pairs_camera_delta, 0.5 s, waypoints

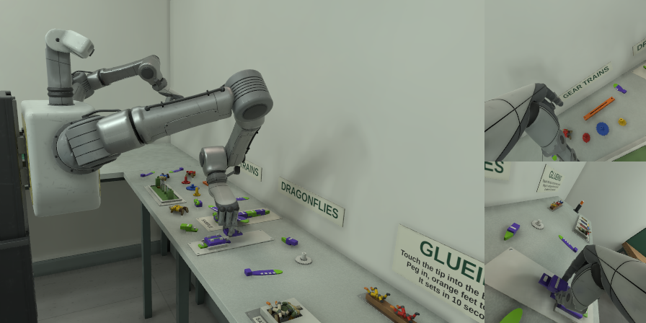R -44 213 1186, -4 97 24, 41 24 -88, 10, tips 15 31 134, 17 66 135, 7 48 68, -11 47 60. L -282 -177 1633, -4 97 24, -85 9 -51, 73, tips 9 10 133, 16 -112 134, 6 -47 80, -11 -44 72. Base. Camera 545, 4 -97 -25

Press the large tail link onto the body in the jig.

R: position x=-2 y=+11 z=+5 rotation rx=-0.4 ry=-0.9 rz=-1.6 grip=-10 thumb thumb_x=+5 thumb_y=+41 thumb_z=-20 index index_x=+8 index_y=-40 index_z=-22 middle middle_x=+0 middle_y=+0 middle_z=+0 ring ring_x=+0 ring_y=-1 ring_z=+0 | L: position x=+0 y=+0 z=+0 rotation rx=+0.1 ry=+0.0 rz=+0.0 grip=+1 thumb thumb_x=+0 thumb_y=+0 thumb_z=+0 index index_x=+0 index_y=+0 index_z=+1 middle middle_x=+0 middle_y=-1 middle_z=+1 ring ring_x=+0 ring_y=+0 ring_z=+0 | base forward=+1 left=+0 turn_left=+0.0
